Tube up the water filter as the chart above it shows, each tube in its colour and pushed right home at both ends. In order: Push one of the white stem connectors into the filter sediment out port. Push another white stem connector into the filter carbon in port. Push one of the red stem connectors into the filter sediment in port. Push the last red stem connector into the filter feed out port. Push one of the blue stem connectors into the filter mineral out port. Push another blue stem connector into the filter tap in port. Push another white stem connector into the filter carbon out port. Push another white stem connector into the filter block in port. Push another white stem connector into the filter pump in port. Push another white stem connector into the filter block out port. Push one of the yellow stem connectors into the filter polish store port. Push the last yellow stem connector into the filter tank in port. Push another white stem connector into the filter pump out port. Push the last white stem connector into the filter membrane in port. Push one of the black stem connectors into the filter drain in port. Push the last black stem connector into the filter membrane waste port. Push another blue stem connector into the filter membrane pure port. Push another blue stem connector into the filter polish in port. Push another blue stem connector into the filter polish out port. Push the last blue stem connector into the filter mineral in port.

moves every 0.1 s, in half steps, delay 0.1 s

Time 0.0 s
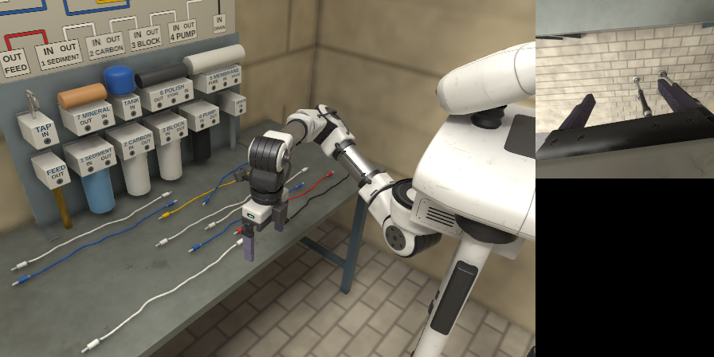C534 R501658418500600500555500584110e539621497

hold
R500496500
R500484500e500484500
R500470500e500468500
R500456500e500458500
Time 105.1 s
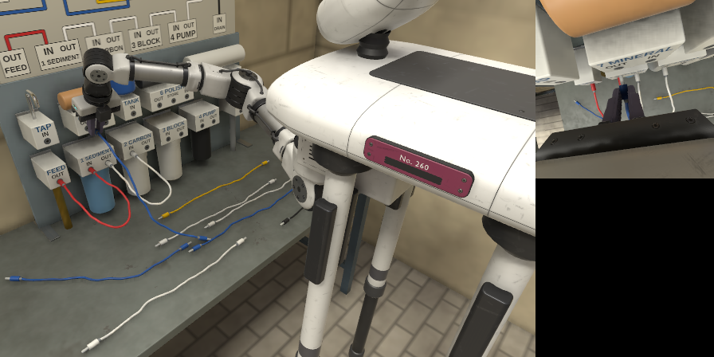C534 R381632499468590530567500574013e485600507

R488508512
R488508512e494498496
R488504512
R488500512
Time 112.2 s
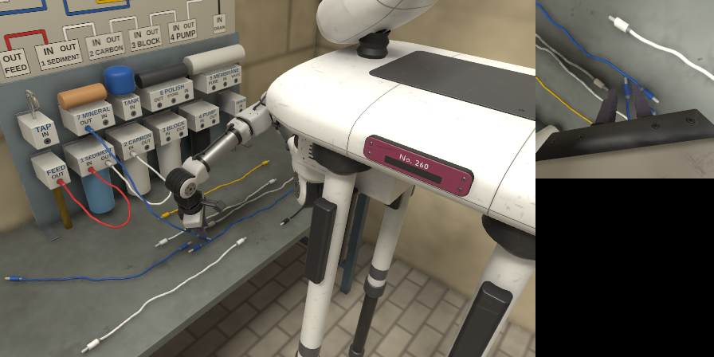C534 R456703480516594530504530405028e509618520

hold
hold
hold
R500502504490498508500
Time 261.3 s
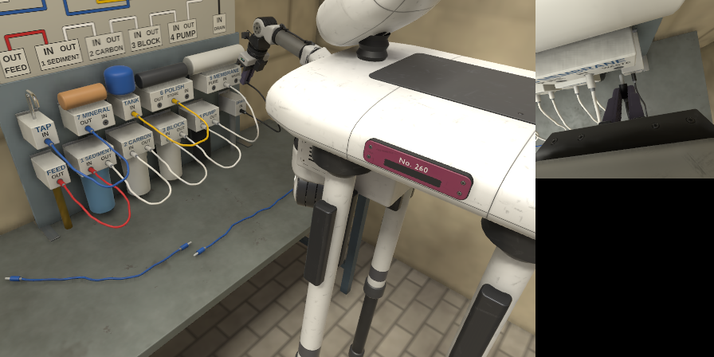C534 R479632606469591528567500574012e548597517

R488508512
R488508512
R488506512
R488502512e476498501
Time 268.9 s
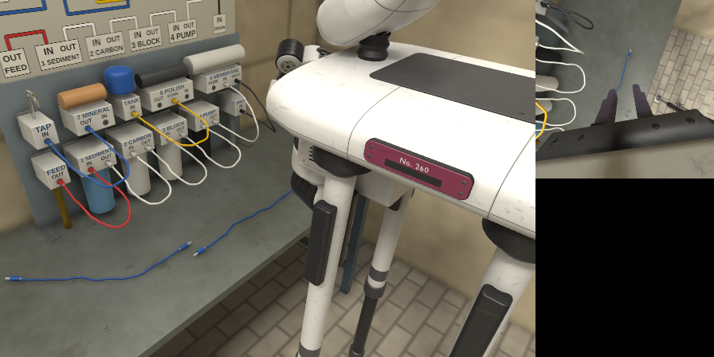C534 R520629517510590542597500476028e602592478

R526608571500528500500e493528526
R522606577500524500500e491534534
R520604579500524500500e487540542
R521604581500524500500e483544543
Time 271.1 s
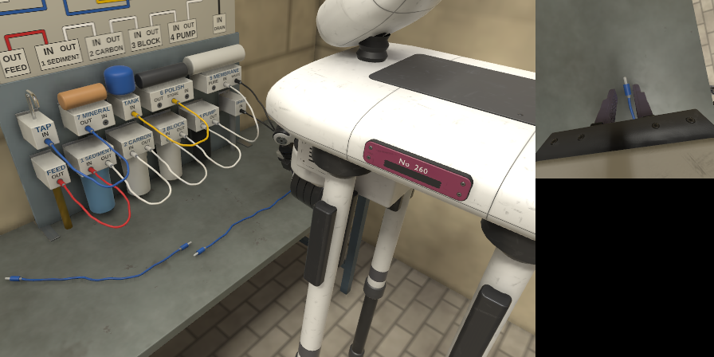C534 R533703559529591530572500431028e593627499

R502542498
R502544500
R500538500e494516504
R500524500
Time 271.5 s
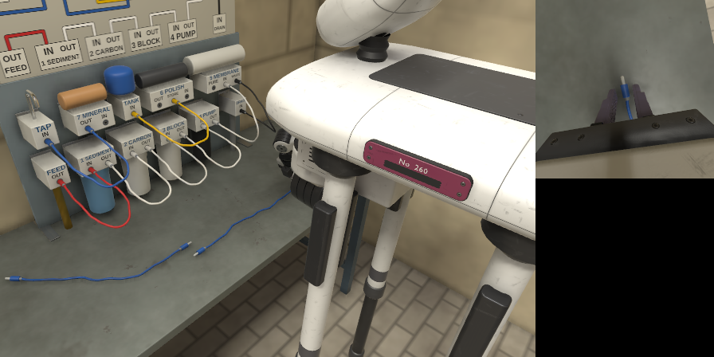C534 R534712559529591530572500431028e592633499

R500512500
R500506500
hold
hold
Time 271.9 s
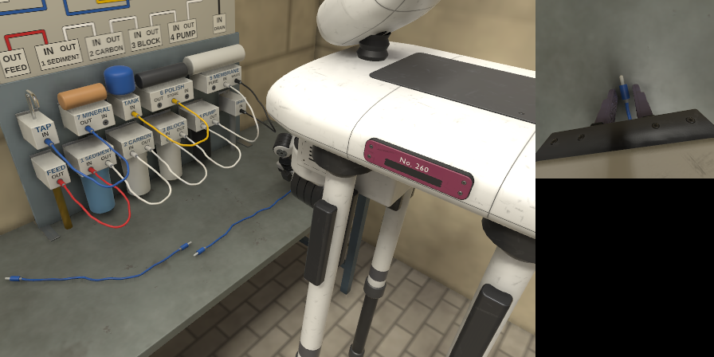C534 R534714559529591531572500431028e592633500

hold
hold
hold
hold
R500504500498500500472
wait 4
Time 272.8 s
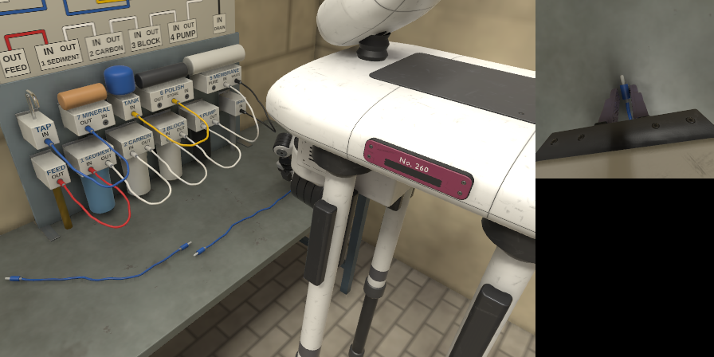C534 R533714559529591531572500431013e592633500

hold
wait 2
R502492498
R502476498
R498444504500496500500
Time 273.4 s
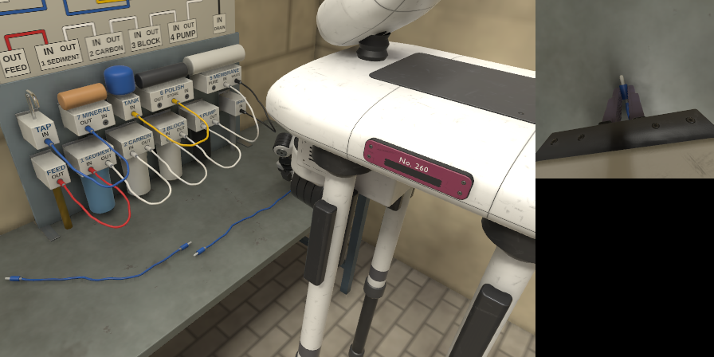C534 R534714559529591530572500431012e592633500

R494418508500490500500e508452496
R485400518500478500500e506436494
R479392527500468500500e506436492
R473388535500458500500e502438492
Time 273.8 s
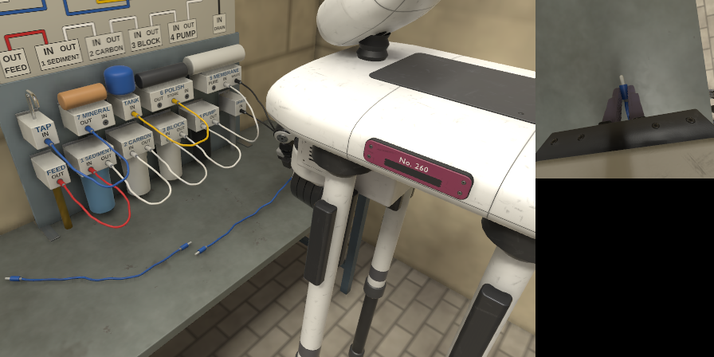C534 R532698561527591533578500437012e594624499

R469386541500452500500e500440492
R467386543502448500500e498450492
R467386543502448500500e494454494
R465386543500448500500e492462498
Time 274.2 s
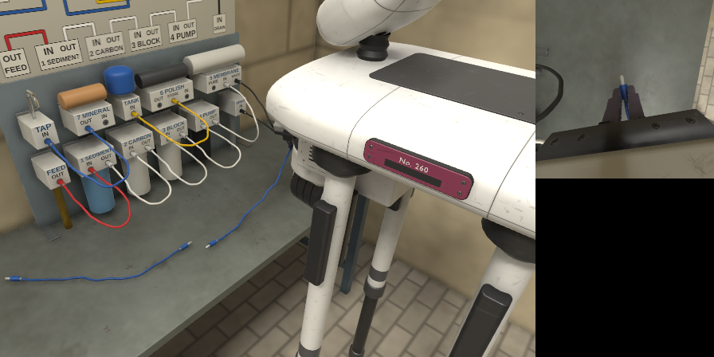C534 R525671570512590541596500471012e593609497

R465386543500448500500e488468502
R459388541502446500500e482472507
R453390539502444500500e476474513
R445394536502442500500e465478523
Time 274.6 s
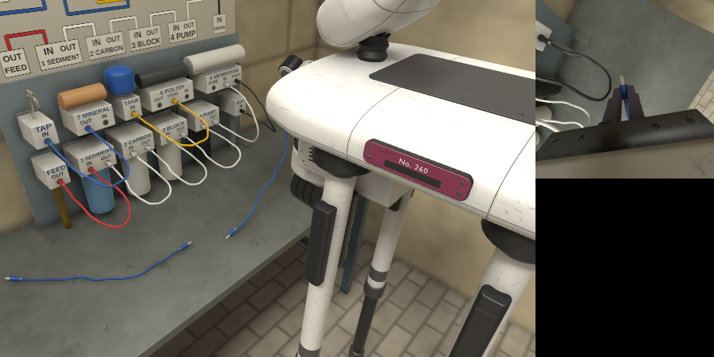C534 R518650578498590543600500505012e591604497

R433402532502440500500e455486533
R413422521502440500500e445492538
R396446509500442500500e437496542
R386476500500450500500e431502544
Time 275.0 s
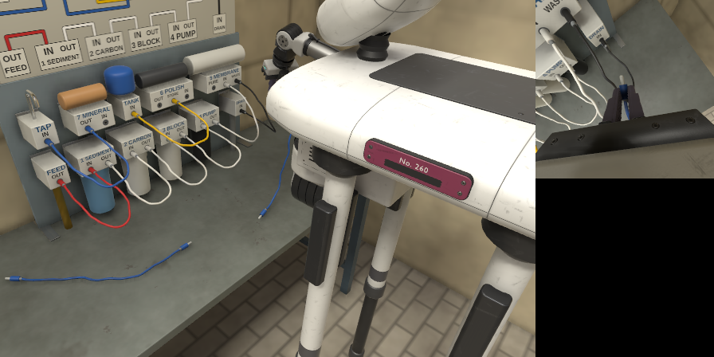C534 R501628584478590538586500551012e578601506

R386498502502460502500e431510542
R395514515502472502500e429516540
R411516527500482500500e427512534
R439514528500490500500e441506524
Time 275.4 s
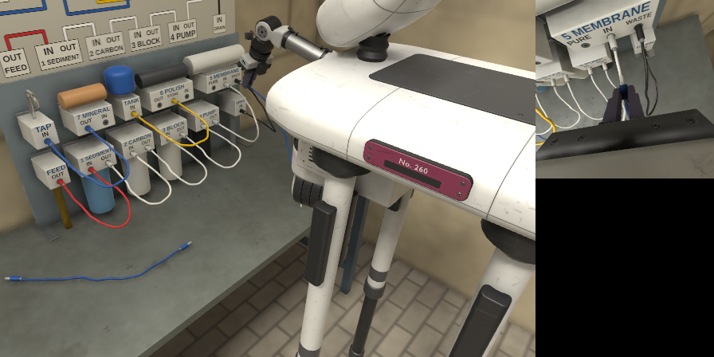C534 R478628586468590531570500572012e562603515

R465508523
R488504514
hold
hold
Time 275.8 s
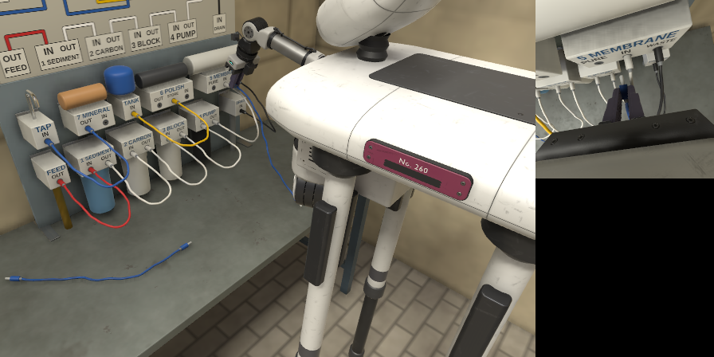C534 R471629590467590530568500574012e557603517

hold
hold
hold
hold
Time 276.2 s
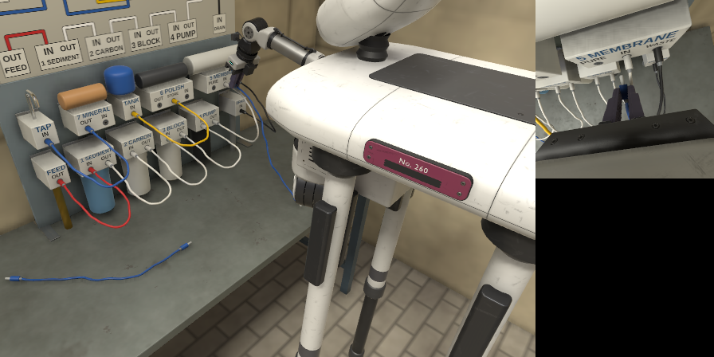C534 R471629590467590530568500574012e557603517

hold
hold
R490502496
R478504491
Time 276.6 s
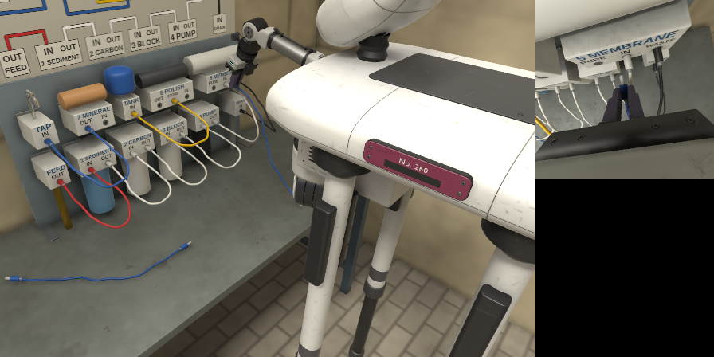C534 R471629590468590530568500574012e556603517

R464508487
R454510485
R458508487
R470506491
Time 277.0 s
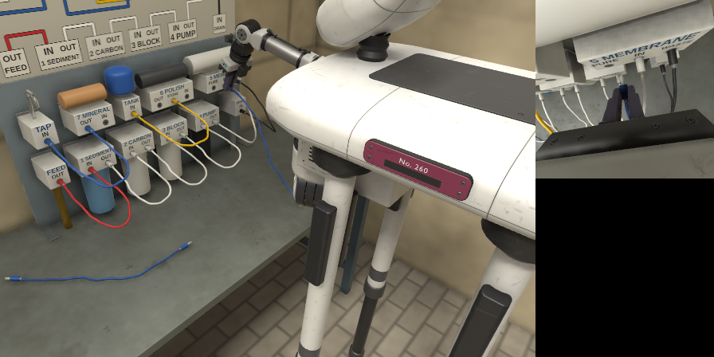C534 R463631587468590530568500574012e552604518

R482506499
R486508508
R488508512e484498503
R488508512e486498502
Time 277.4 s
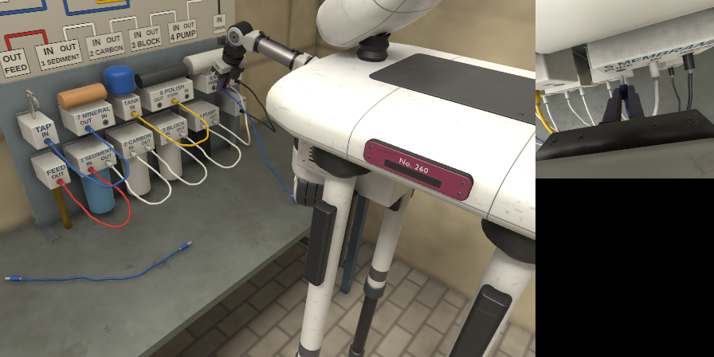C534 R459632587467590530568500574012e550604519

R488504512
R488502512
hold
R496500504
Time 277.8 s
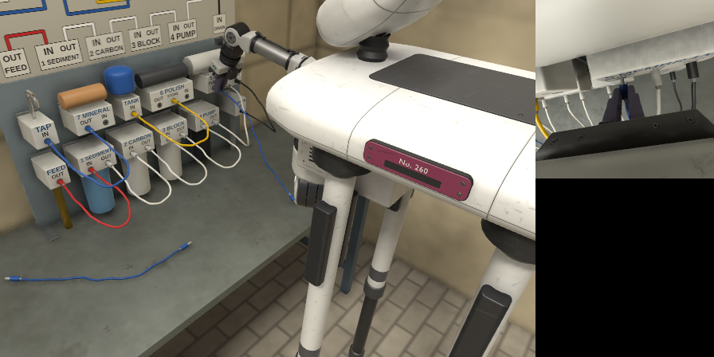C534 R457633590468590530568500574012e546604519

hold
hold
hold
hold
hold
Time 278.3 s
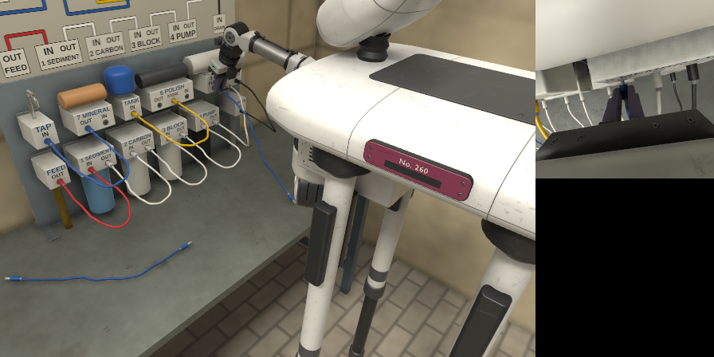C534 R457633590468590530568500574012e545604519

R492500508
R486500514
R484500515
R482500515
R486500514
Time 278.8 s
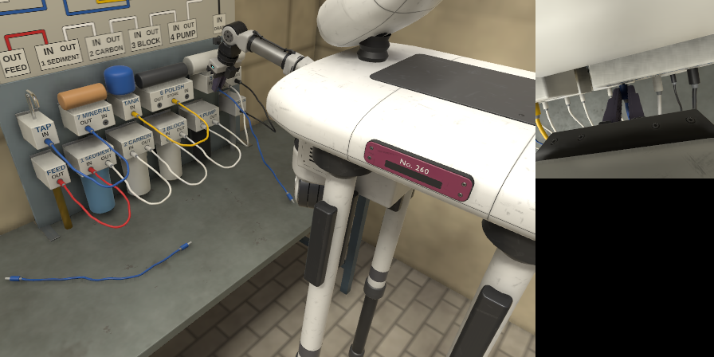C534 R455633591469591529568500574012e542605520

R488500512504500504500
R494500506
R498500500
R500500500
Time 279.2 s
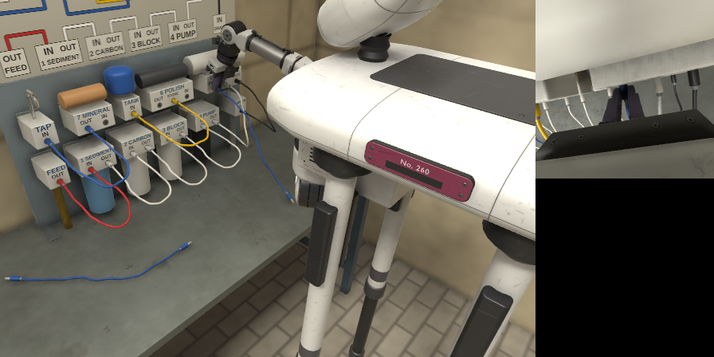C534 R455633591469591528567500574012e542605520

hold
hold
R498500500
hold
hold
hold
R500500500500500500516
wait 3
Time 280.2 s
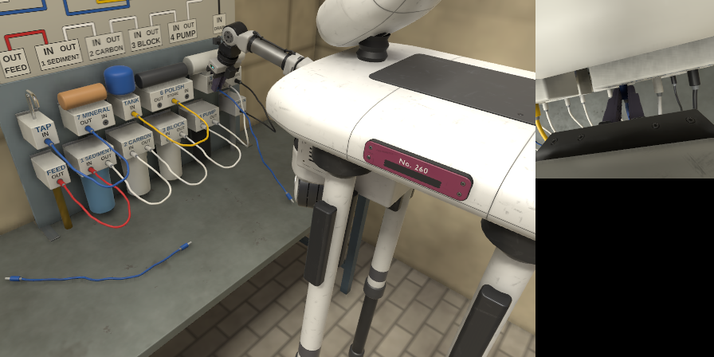C534 R455633591467590530568500574012e543605520

hold
hold
hold
hold
R504492496
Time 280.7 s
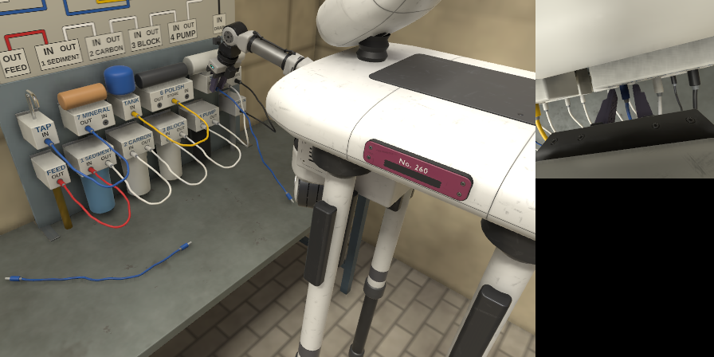C534 R455633591467590530567500574028e543605520

R510484490
R525470477500494500500e530482491
R541464463498482498500e544482487
R560484450494458494500e558502488
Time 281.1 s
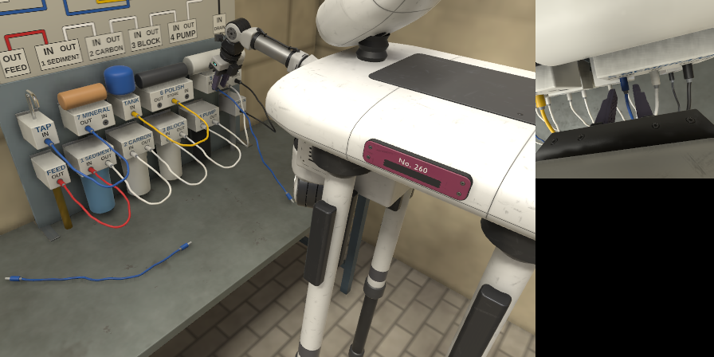C534 R459629588467590529565500576028e546603519

R570516440492436492500e562526492
R572536438490426488500e556536492
R570540438492422486500e544534493
R568542440494420486500e538532493
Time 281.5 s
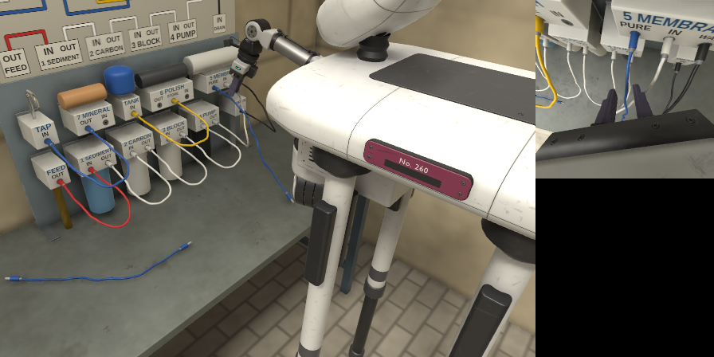C534 R473632576465593509526501597028e559606517

R570546442496420486500e534528493
R568552442498420484500e530528493
R566554444500422484500e534528489
R562556446502422484500e534506485
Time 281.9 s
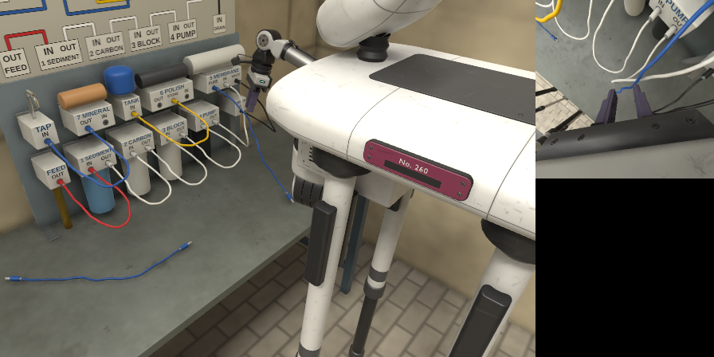C534 R487642563476597490469502595028e567613515

R562558448504420486500e539490479
R560558450506420486500e545480471
R560560452508422488500e547494471
R558564452510422490500e549512472
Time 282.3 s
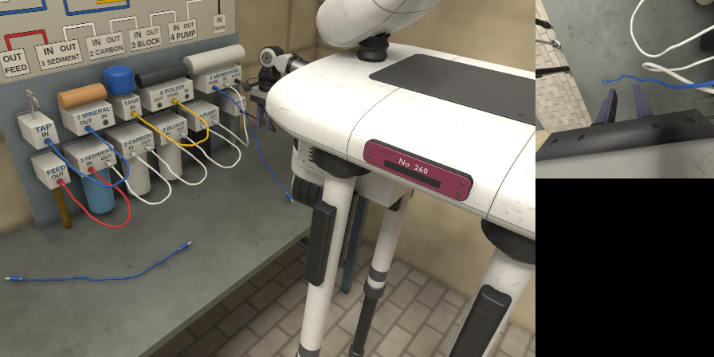C534 R502656551496599486418504557028e578612509

R556566452512422492500e551526470
R553566454512422492500e557534464
R553566456514422494500e557532458
R553566456514422498500e562532448
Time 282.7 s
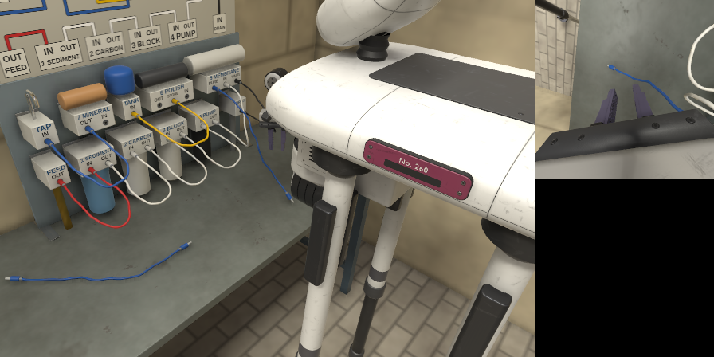C534 R512668543505600495401506511028e587617504

R555568454514422500500
R553572458514422502500
R547580463514424502500
R531586479510438502500e540544443
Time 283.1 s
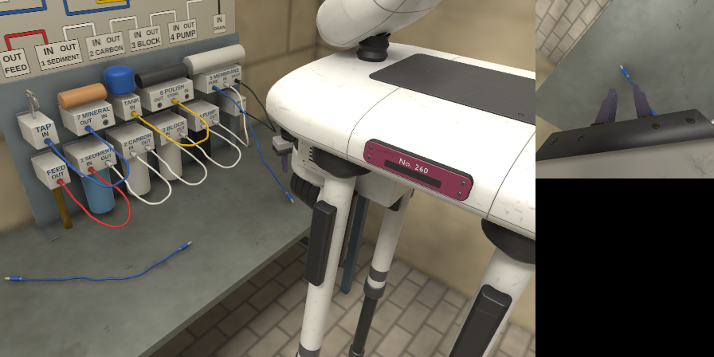C534 R524683534504600509411507456028e601626490

R514586496508454502500e521542465
R502566508504474502500e504534488
R496540512502490502500e496520502
R496516508
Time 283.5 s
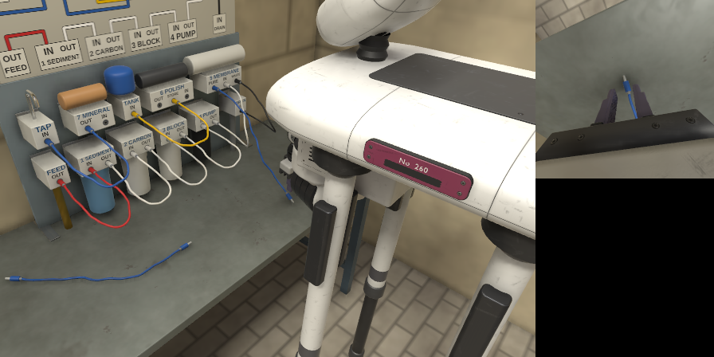C534 R526699533499599514427508432028e607635482

R498506502500500500500
hold
hold
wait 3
R498506498512504498500
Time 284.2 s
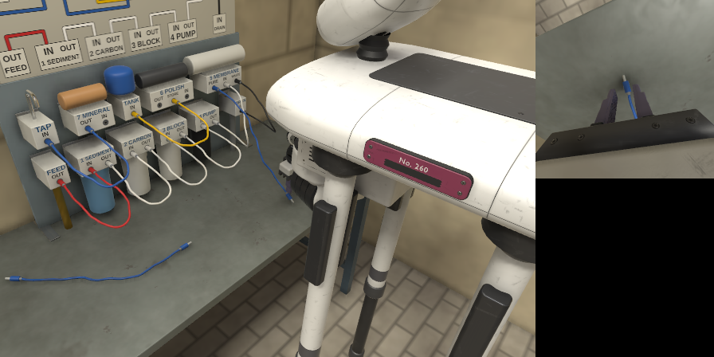C534 R526700533498599514427509432028e606635483

R498514496528510495500
R494526494546512487500
R492536498555512484500
R488538514540508489500
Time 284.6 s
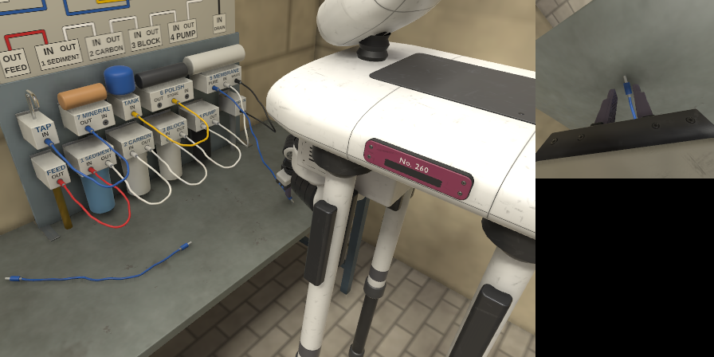C534 R525705533508590542424532444028e606639482

R487534532
R493526530
R498514516500500500500
R500504506
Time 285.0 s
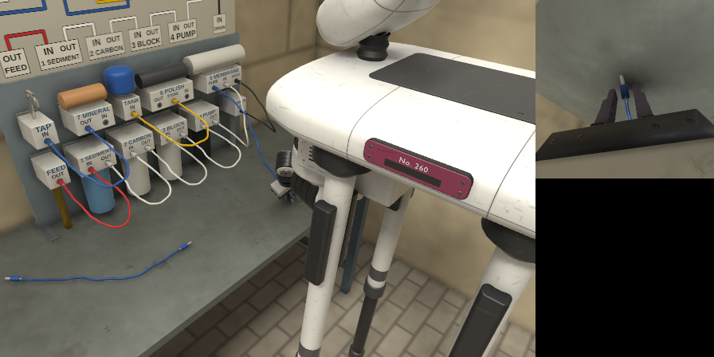C534 R523711538510587548423537448028e603642486

hold
hold
hold
R500500500
hold
hold
R500500500500500500472
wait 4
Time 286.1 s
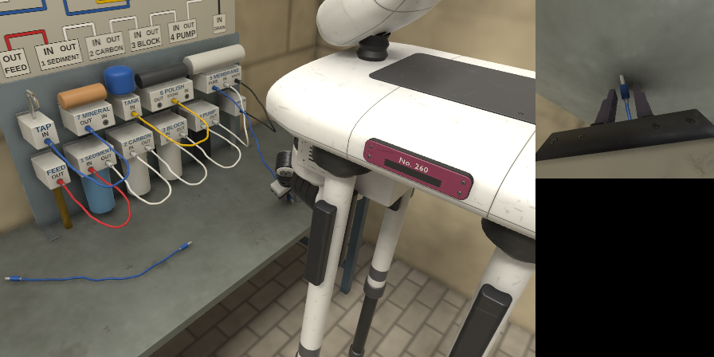C534 R523711538509587549423537448016e603642486

hold
hold
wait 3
R500486500
R498468500500504500500
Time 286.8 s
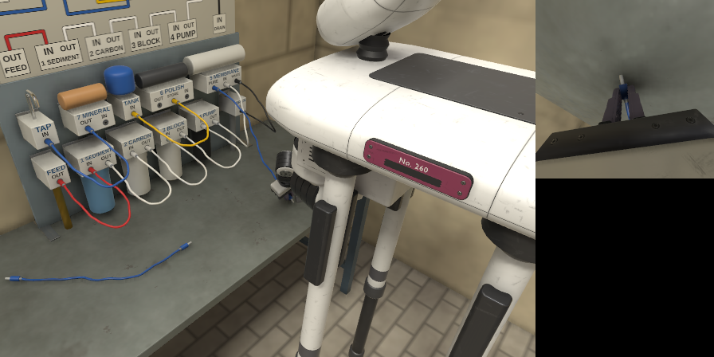C534 R523710538509587549423537448013e603642486

R488440504496516500500e483488525
R476420511492530500500
R459414519486554502500e429478584
R445418524480574503500e401438605
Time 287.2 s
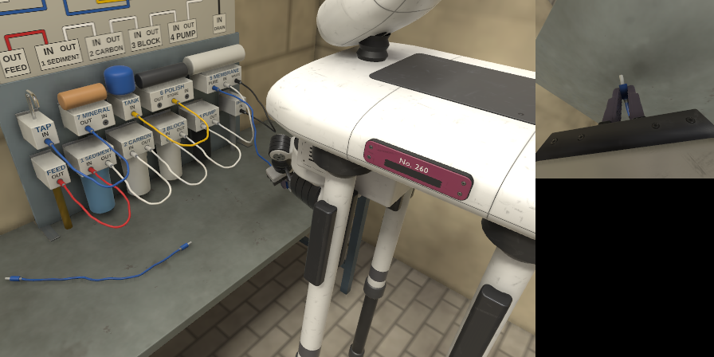C534 R518695540519590540413534464013e595638496

R435428526476582505500
R433434526478584507500
R433442524480586511500
R435442526482586513500
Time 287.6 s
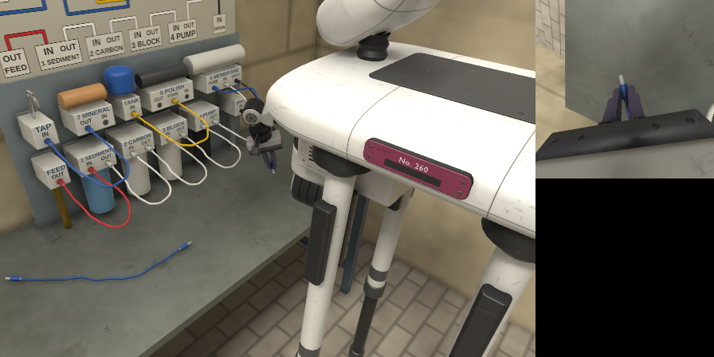C534 R506682545529595513405528510013e578633510

R437440526483584517500
R437438526487582520500
R439438524489582520500
R441436522493584522500
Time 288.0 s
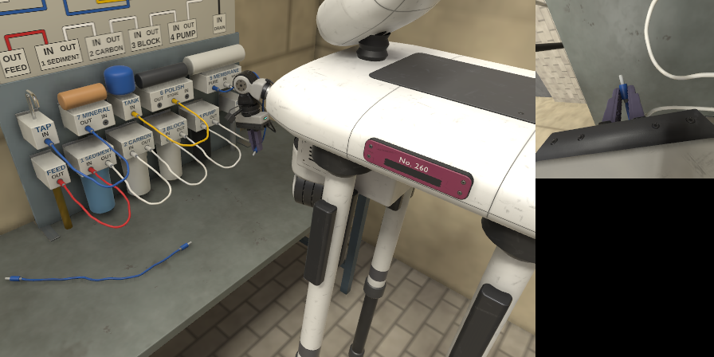C534 R492669550516598486424521562013e563634517

R443434520497584524500
R443432518499582524500e526386491
R443432516501582524500e549290468
R451426516507584524500e539342465
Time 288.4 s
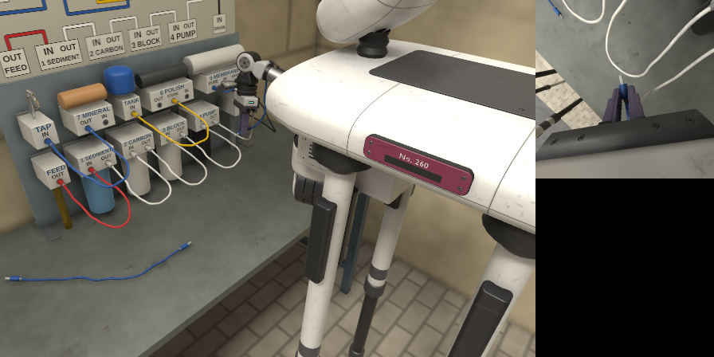C534 R480655554489598482470514594013e560626519

R449428516509584524500e527432471
R445424516511580522500e519454479
R443428518515580520500e505444480
R439430522517578517500e484450490
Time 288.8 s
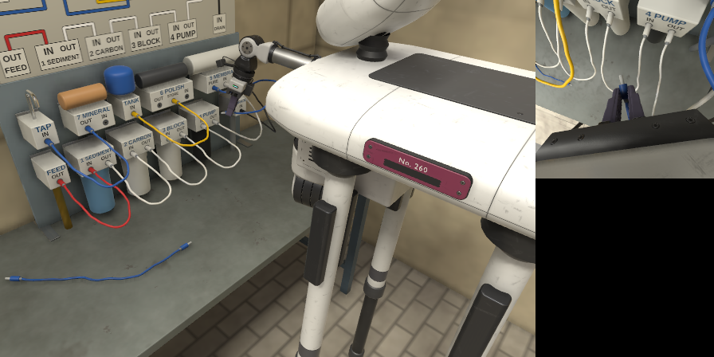C534 R469640557468595503527506596013e566602513

R431448536518568513500e456474509
R427466546514554508500e435500524
R441486542510532506500e439510524
R465498529504512502500
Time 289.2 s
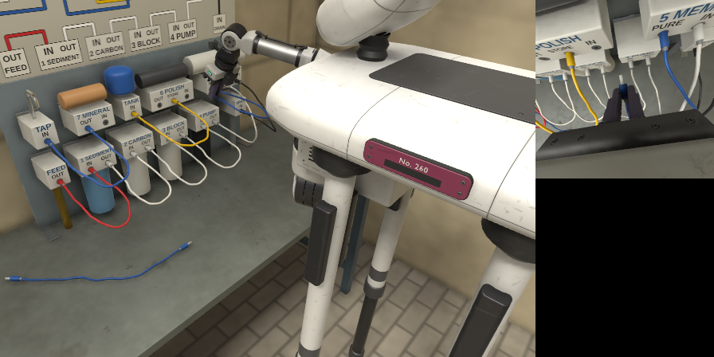C534 R453629566467590529567500574013e555596515

R488504516
R496502506500500500500
hold
hold
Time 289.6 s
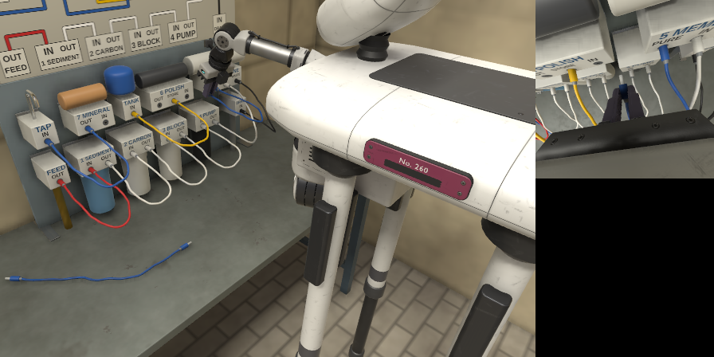C534 R451630568467589530568500574013e552597516

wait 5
R492502496
R480504491
R464508487
R455512483
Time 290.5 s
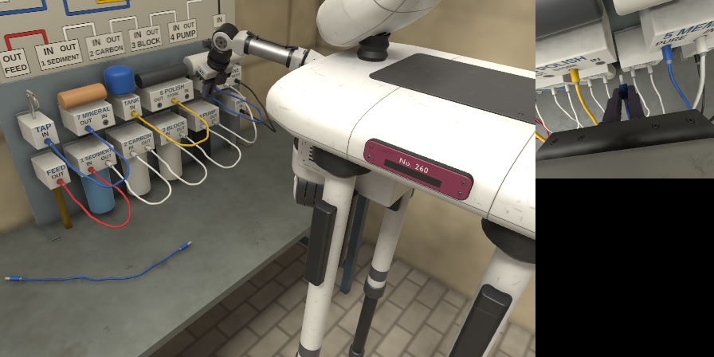C534 R449630567467589530567500574013e551597516

R458510485
R470506491
R482506499e484496502
R486508508
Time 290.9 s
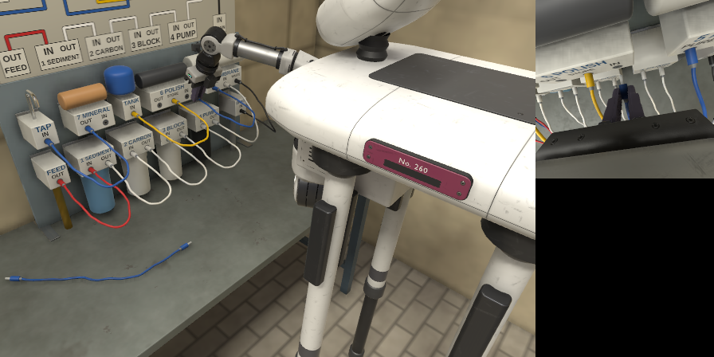C534 R441632564467589530568500574013e545598518

R488508512
R488508512
R488504512
R488500512
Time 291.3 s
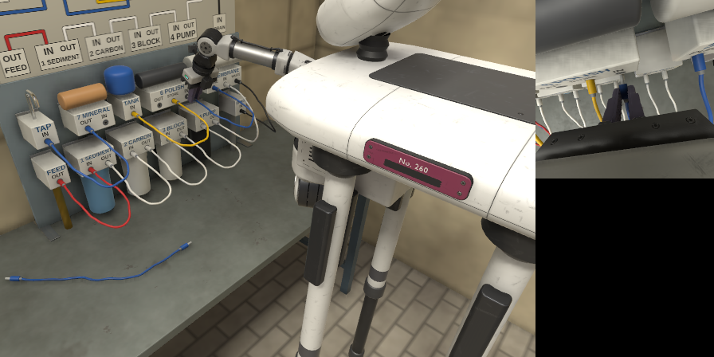C534 R438634566467589530568500574013e542598518

R492500508
hold
hold
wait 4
R490500508
